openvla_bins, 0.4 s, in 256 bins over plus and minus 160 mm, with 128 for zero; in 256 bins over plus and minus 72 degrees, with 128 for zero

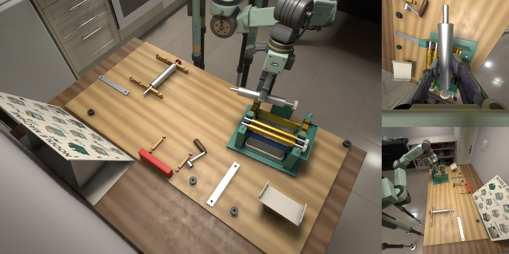R 222 -104 771, -9 72 69, 32 -63 71, 27. Base. Camera 795, -3 -55 -83

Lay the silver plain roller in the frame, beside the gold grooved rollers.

170 167 131 123 138 140 0 128 128 128
